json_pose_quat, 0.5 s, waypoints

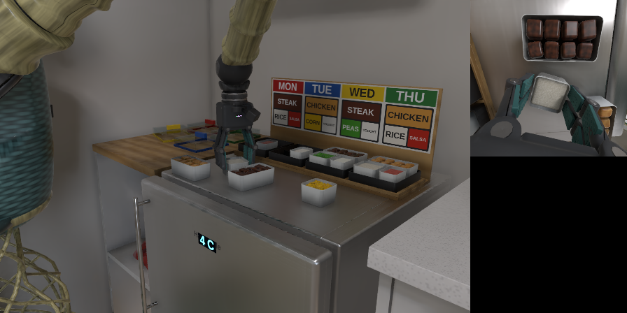R 593 -149 41, 1 0 -100, -98 21 -1, 64. Base. Camera 76 -925 315, 53 80 -27, 83 -56 -1
{"arm": {"position": [0.593, -0.149, 0.041], "rotation": [0.003, -0.627, 0.779, -0.002], "gripper": 0.064}, "base": [0.000, 0.000, 0.000]}

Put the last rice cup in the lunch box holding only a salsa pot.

{"arm": {"position": [0.603, -0.140, 0.053], "rotation": [0.003, -0.637, 0.771, -0.002], "gripper": 0.054}}
